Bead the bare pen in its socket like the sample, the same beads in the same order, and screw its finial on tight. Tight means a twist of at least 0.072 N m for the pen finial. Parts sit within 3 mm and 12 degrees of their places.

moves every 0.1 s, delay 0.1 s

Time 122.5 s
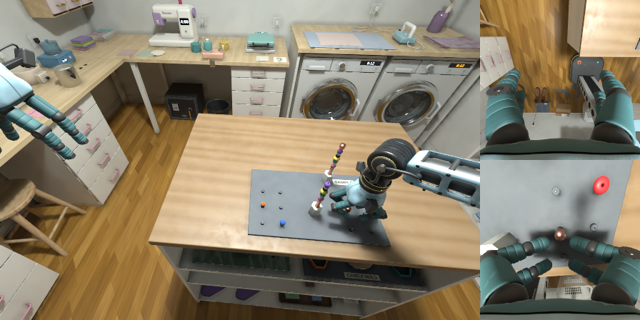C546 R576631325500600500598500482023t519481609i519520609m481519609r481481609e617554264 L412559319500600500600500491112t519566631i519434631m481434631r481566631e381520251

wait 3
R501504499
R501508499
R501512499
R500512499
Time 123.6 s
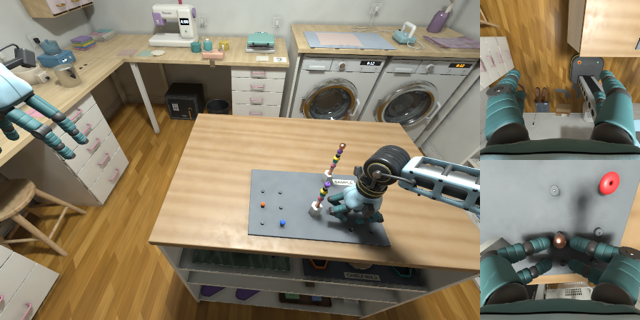C546 R577636325500600500598500482023t519481609i519520609m481519609r481481609e617556265 L412559319500600500600500491112t519566631i519434631m481434631r481566631e381520251

R500501499
hold
hold
hold
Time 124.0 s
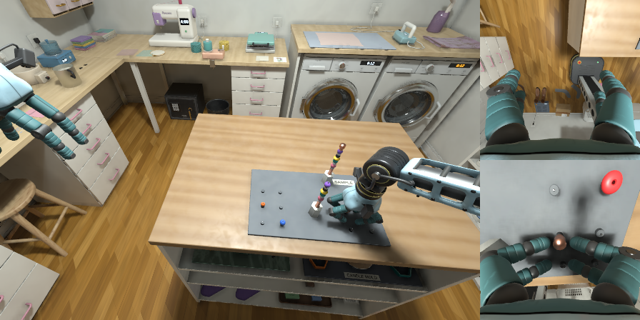C546 R576637325500600500598500482023t519481609i519520609m481519609r481481609e617556265 L412559319500600500600500491112t519566631i519434631m481434631r481566631e381520251

Rt500505500i500495500m500495500r500505500
hold
Rt500505500i500495500m500495500r500505500
Rt500505500i500495500m500495500r500505500
Rt500501500i500499500m500495500r500505500
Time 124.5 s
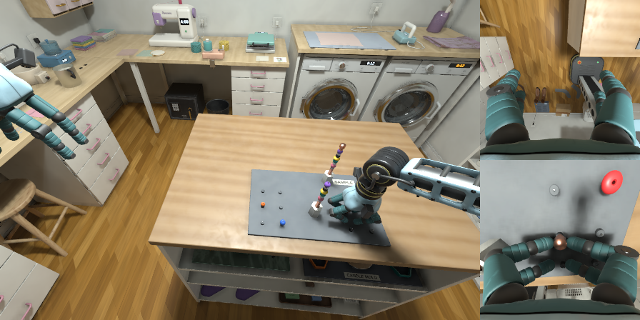C546 R576637325500600500598500482013t519486609i519515610m481514609r481486609e617556265 L412559319500600500600500491112t519566631i519434631m481434631r481566631e381520251

Rt500499500m500495500r500505500
Ri500500499m500495500r500505500
Rm500495500r500505500
Rm500495500r500505500
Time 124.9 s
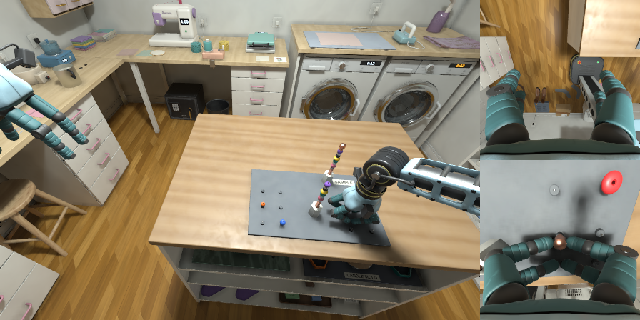C546 R577637325500600500598500482014t519485610i519515609m481508609r481492609e617556265 L412559319500600500600500491112t519566631i519434631m481434631r481566631e381520251

Rt500501499i500498499m500499499r500500499
Rt500503498i500496498m500498498r500502498
Rt500504497i500494496m500497496r500503496
R500498499t500503498i500495497r500503497
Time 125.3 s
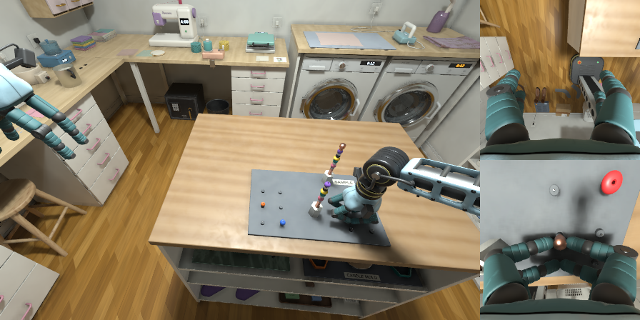C546 R576637325500600500598500482012t519486608i519514609m481507608r481493608e617556265 L412559319500600500600500491112t519566631i519434631m481434631r481566631e381520251

R500495499t500503499r500503498
R500490499i500495498
R500484499
R500476499
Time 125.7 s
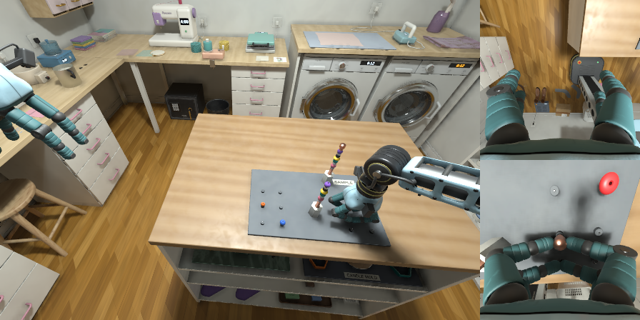C546 R576634325500600500598500482012t519486609i519514609m481506607r481494607e617555264 L412559319500600500600500491112t519566631i519434631m481434631r481566631e381520251

R500469499e503488497
R500461499500498500500e502485496
R499453499500495500500
R497448499499484500500
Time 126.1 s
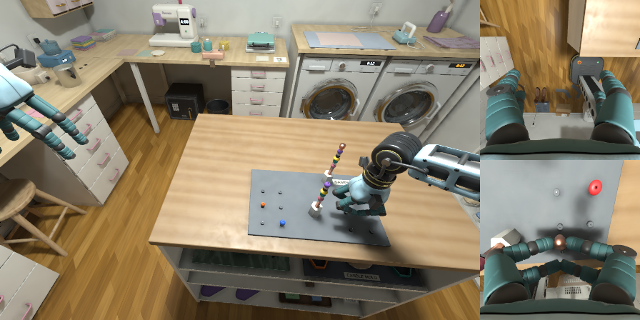C546 R576622325500600501599500484012t519486609i519514609m481506607r481494607e618551263 L412559319500600500600500491112t519566631i519434631m481434631r481566631e381520251

R493445500499469500500
R490450501499455500500
R487459502500446500500
R486470503500441500500
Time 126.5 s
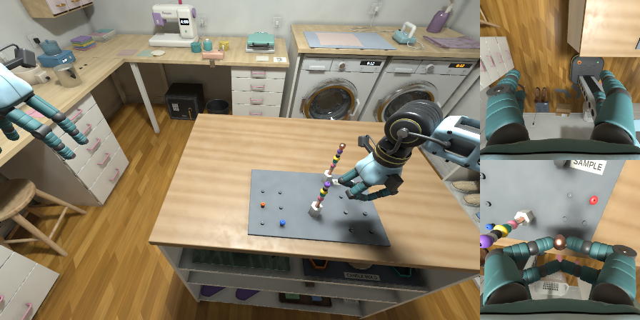C546 R573606326500600500596500527012t519486609i519514609m481506607r481494607e618547263 L411559319500600500600500491112t519566631i519434631m481434631r481566631e381520251

R485478504500439500500e493491510
R485483505500439500500e490492514
R484486505500439500500e490494514
R483488506500439500500e489495515
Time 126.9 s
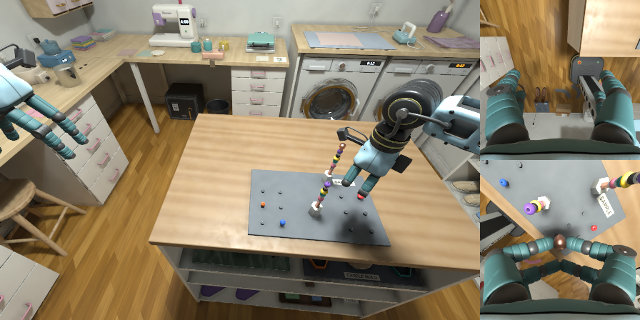C546 R568599328500600500557500582012t519486609i519514609m481506607r481494607e615544267 L412559319500600500600500491112t519566631i519434631m481434631r481566631e381520251

R482490507500439500500e489497515
R481491507500440500500e488496515
R482493506500444500500
R483495505500451500500
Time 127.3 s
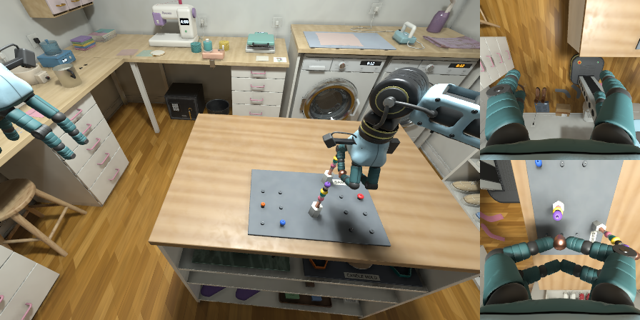C546 R562596330500600500492500600012t519486609i519514609m481506607r481494607e611543271 L412559319500600500600500491112t519566631i519434631m481434631r481566631e381520251

R486497504500459500500
R489500503500469500500
R493503502501479500500
R496504500501487501500
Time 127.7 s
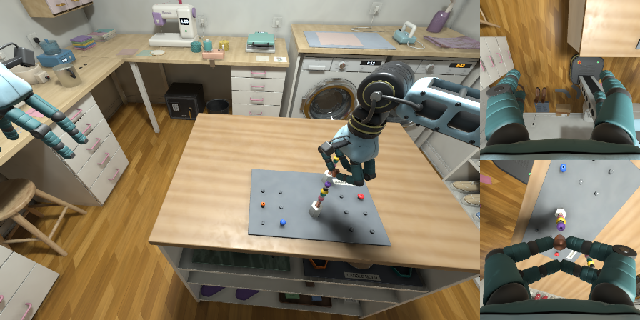C546 R558596332500600500454500589012t519486609i519514609m481506607r481494607e609543274 L412559319500600500600500491112t519566631i519434631m481434631r481566631e381520251

R498504499
R500503499
hold
hold
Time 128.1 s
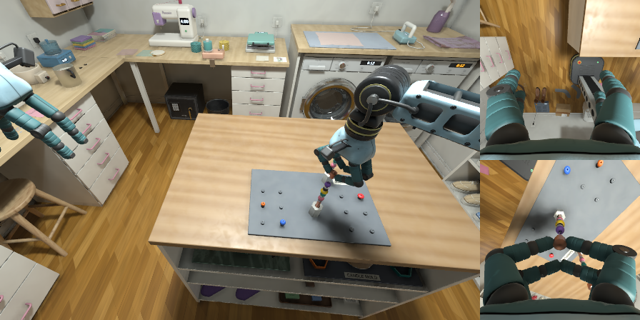C546 R558597332499600500449499586012t519486609i519514609m481506607r481494607e609543274 L412559319500600500600500491112t519566631i519434631m481434631r481566631e381520251

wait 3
R500500498500500499500
R499502499
R499504499
R499506499
